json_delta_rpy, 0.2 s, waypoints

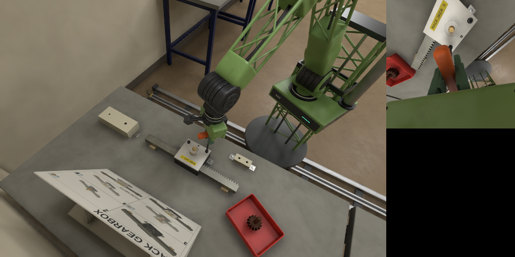R 810 71 132, 1 0 -100, -24 -97 0, 17. Base. Camera 1104 368 763, -35 -48 -81, -84 55 4

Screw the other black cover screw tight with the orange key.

{"arm": {"position": {"x": 0.3, "y": -0.5, "z": -1.0}, "rotation": {"roll": 0.0, "pitch": 0.0, "yaw": -19.5}, "grip": 0.00}, "base": {"forward": -0.1, "left": -0.1, "turn_left": 0.0}}
